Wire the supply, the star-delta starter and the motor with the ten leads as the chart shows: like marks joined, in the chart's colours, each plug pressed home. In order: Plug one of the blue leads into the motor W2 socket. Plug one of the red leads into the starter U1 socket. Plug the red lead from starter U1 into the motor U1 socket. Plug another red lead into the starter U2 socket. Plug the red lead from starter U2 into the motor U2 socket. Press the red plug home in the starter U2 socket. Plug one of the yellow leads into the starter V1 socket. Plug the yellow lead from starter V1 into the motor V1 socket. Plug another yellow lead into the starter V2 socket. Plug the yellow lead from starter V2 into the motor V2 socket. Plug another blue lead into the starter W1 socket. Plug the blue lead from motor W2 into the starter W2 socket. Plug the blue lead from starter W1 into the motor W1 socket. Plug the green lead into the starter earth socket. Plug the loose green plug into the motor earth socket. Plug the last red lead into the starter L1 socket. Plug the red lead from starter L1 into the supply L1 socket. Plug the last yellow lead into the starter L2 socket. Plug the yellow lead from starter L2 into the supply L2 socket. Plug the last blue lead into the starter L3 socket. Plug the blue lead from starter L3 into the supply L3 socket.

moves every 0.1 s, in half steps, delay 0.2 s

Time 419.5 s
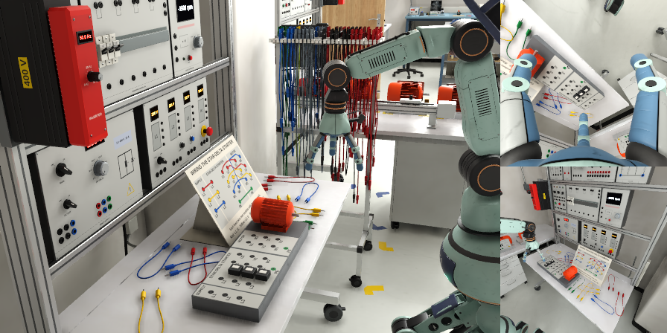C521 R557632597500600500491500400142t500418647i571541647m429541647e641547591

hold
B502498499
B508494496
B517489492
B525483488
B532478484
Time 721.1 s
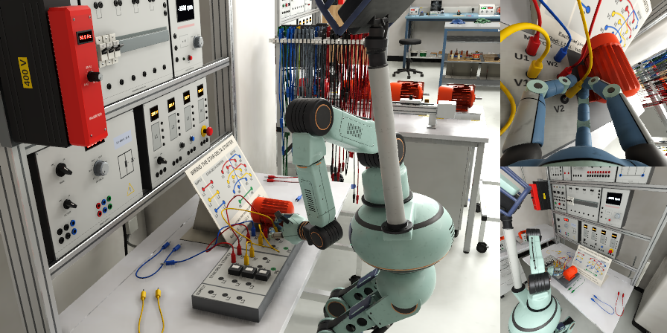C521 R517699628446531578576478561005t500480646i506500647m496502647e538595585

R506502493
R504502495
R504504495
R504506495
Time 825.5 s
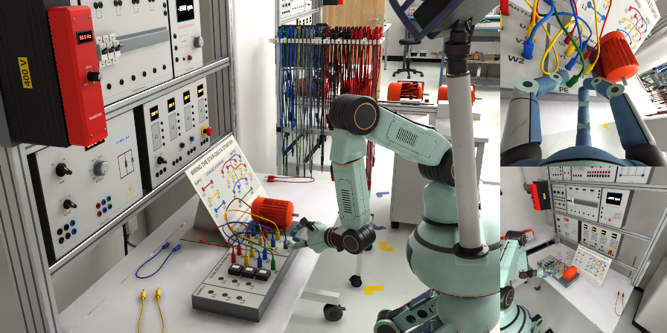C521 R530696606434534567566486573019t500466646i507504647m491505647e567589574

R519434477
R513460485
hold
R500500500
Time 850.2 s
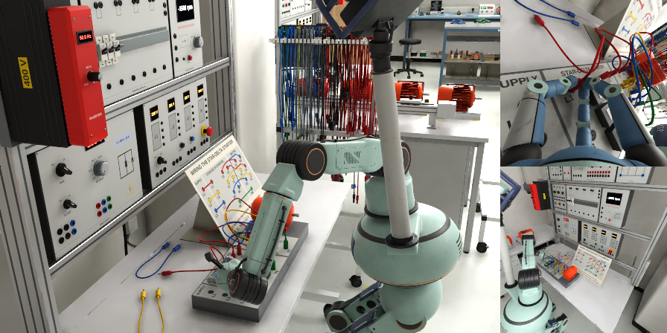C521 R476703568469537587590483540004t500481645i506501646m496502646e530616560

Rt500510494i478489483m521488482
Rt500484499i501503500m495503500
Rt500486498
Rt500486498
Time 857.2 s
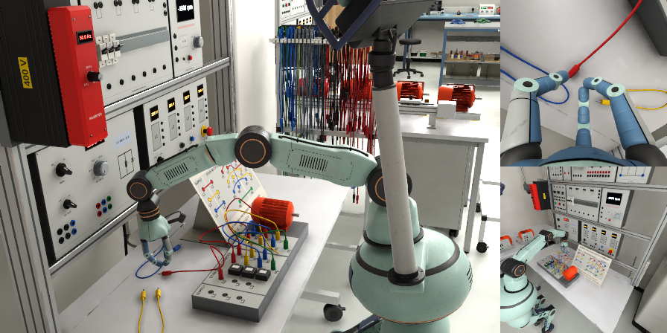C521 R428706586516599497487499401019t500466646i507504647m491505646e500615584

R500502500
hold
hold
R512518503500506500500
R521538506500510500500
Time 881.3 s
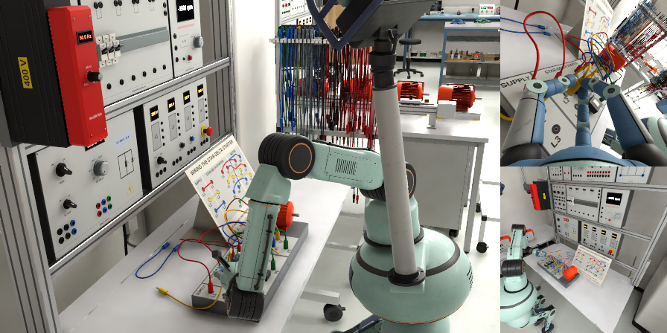C521 R485691558484515598597483518006t500478646i505501647m494502647e517604528

R499516518
R500506506
hold
hold
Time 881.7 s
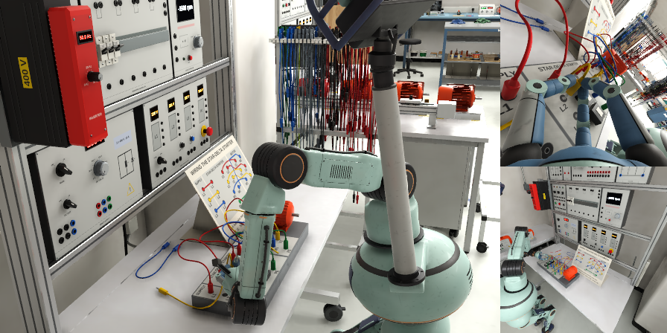C521 R485695562484514598596480519006t500478646i505501647m494502647e515607529

hold
hold
hold
hold
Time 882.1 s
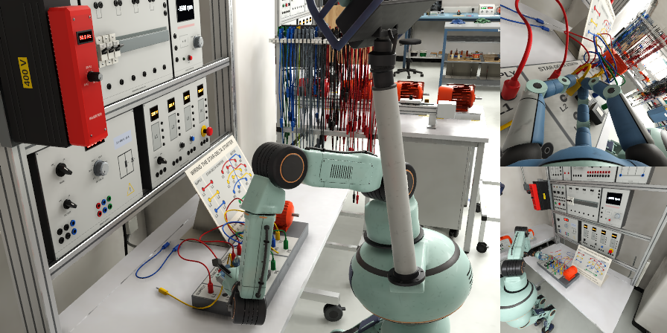C521 R485696562484514598596480519006t500478646i505501647m494502647e515607529

hold
hold
hold
hold
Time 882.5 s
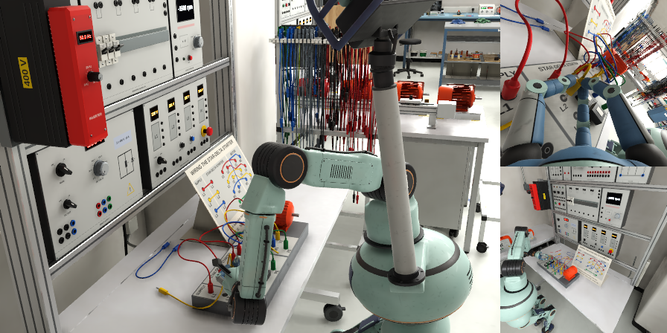C521 R485695562484514598596480519006t500478646i505501647m494502647e515607529

hold
hold
hold
hold
R500506506
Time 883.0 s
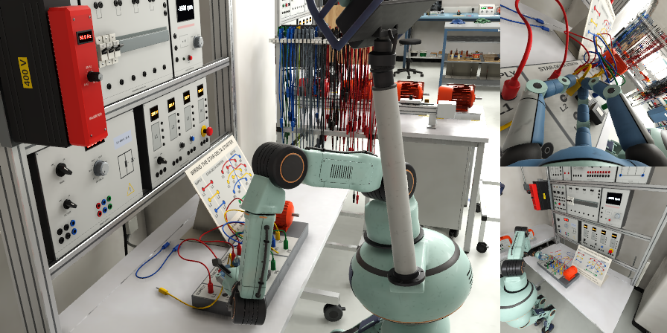C521 R485695562484514598596480519006t500478646i505501647m494502647e515607529

R500512513
R500512513
R500508506
R501504502
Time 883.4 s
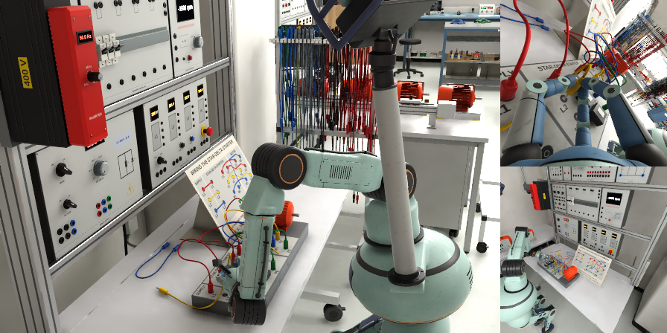C521 R485697564484514598596480519006t500478646i505501647m494502647e514608530

R501504502
R501504502
R500504500
hold
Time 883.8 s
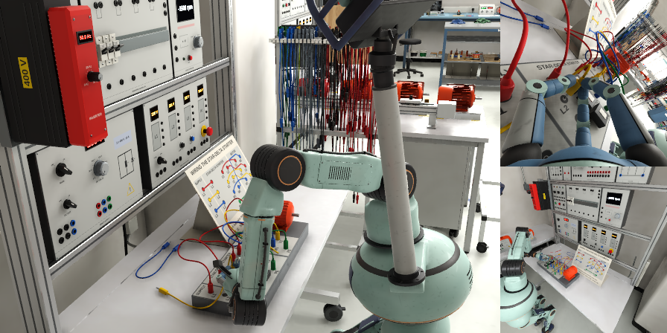C521 R485698565484514598596480519006t500478646i505501647m494502647e514609530

hold
hold
R500502500t500515493i477489483m523488483
R501504498t500516493i476488482m524487482
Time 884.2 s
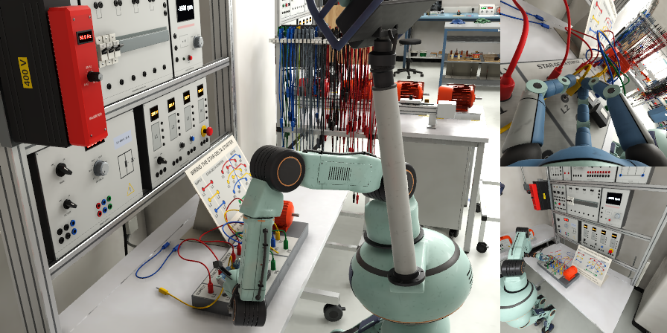C521 R485699565484514598596480519006t500478646i505501647m494502647e513610530

R501502496t500517492m524487481
R502500494i476488481
R502502492
R503504490
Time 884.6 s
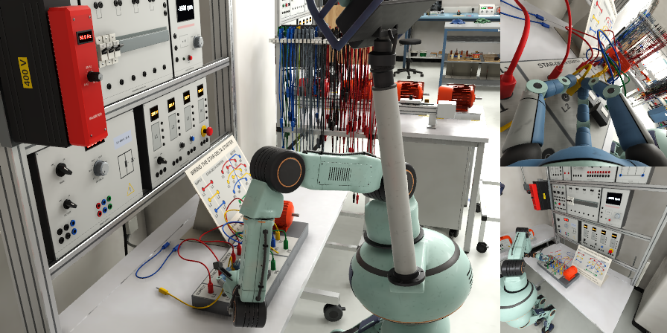C521 R485699564484514598596480519005t500479646i505501647m495502647e514610529

R503504490498500499500
R502504492494500498500
R501504496488500498500t500519490i473487478m527486478
R500504500482500497500t500521489i470485475m529484475
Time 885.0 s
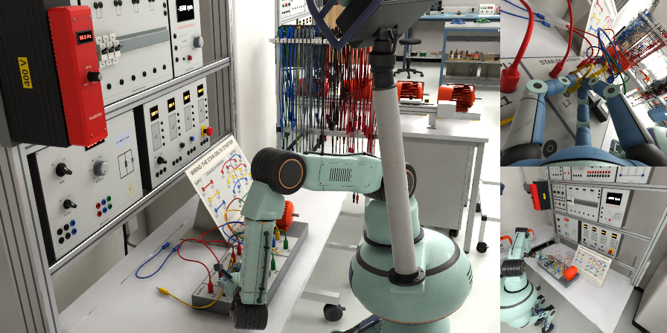C521 R486700562484515598596480519005t500479646i505500647m495502647e514610528

R499504502486500498500t500523488i468484472m531483472
hold
hold
hold
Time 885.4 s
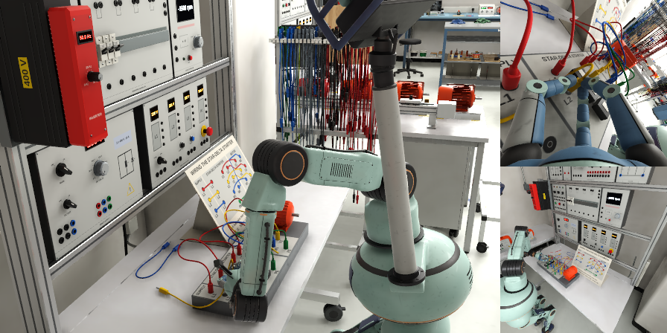C521 R486700563484524596596481521005t500479645i505500647m495501647e515606530

hold
hold
hold
hold
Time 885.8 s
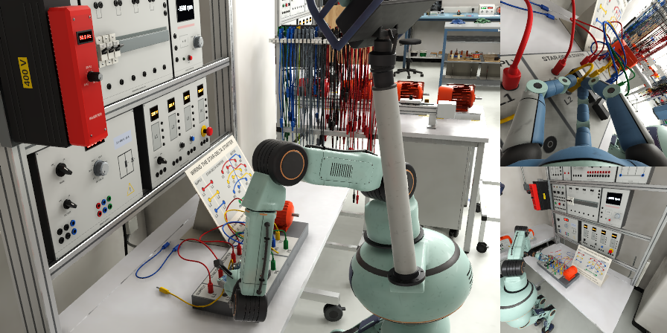C521 R486700563484524596596481521005t500479645i505500647m495501647e515606530

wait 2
Rt500526485i465483467m534482467
R498504499498500499500t500528483i464482463m536481464
R498508499492500498500i463482463m536481463
R500512500486500498500
R500514500488500498500
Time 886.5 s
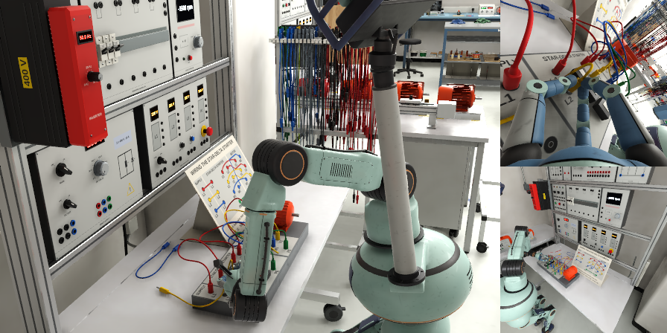C521 R485701563484525596596481521004t500480645i505500647m496501646e515606530

R500518500i462481462
hold
hold
hold
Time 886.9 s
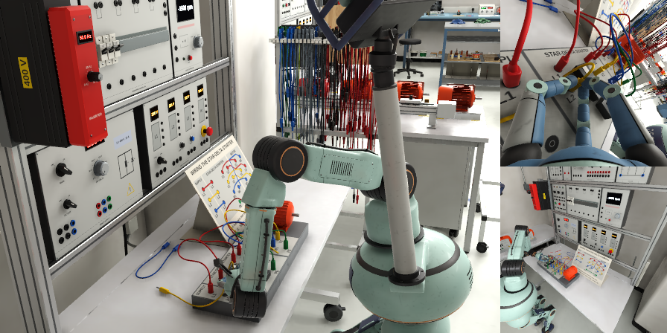C521 R485703563484530594596482522004t500481644i506501647m496502646e515604531

R499510498
R499514498
hold
hold
R500506500
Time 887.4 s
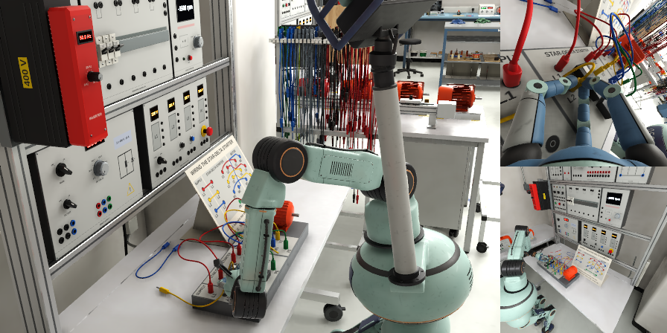C521 R485703563484530594596482522004t500481644i506501647m497502646e515605531

R500502500t500526485
R500502500
hold
hold
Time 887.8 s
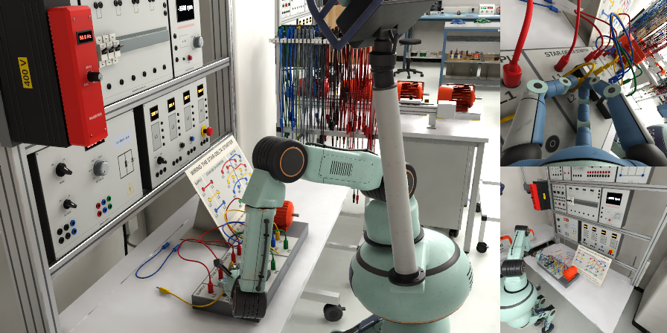C521 R485703563484530594596482522004t500481644i506501647m497502646e515604531

Rt500492499i493499495m504497495
Rt500485498i501503499m495503500
R499502498t500487497
Rt500485500i500502500
Rt500496503
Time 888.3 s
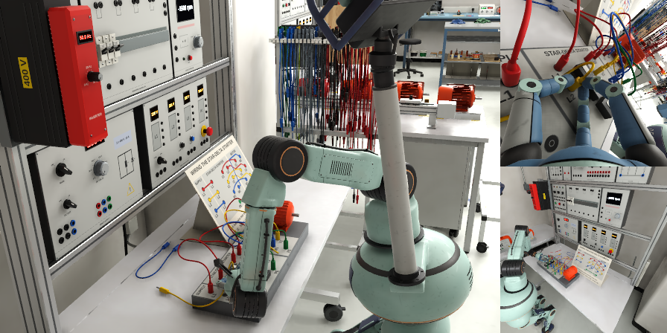C521 R486703563484531594596481522016t500469642i508504647m493504646e515604531

Rt500501504i498500500m498501501
Rt500505502i498499499m497501501
Ri497499499
Rm497500501
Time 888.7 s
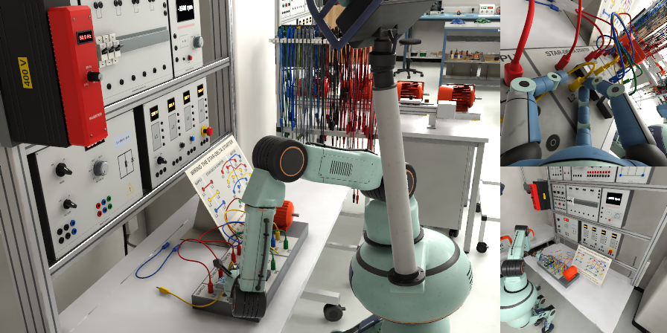C521 R485703563484531594596481522019t500466646i507505647m492505647e515604531

Ri497498498
Ri498498498m498499501
hold
R501500498i499498499m500499500
R503494490i500498499m501499498
R505486483i501498500m502499498
R506470475i501500501m502500499
R505456470t500499501i501501501m501501500
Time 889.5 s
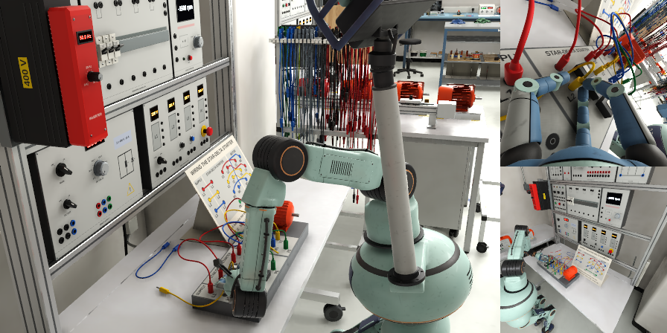C521 R486703562484531594596481522017t500468645i506503646m490504647e515603531

R504450474499500502500i500502501
R499444481496502507500t500499501
R491428487482512524500
R484412489467520540500
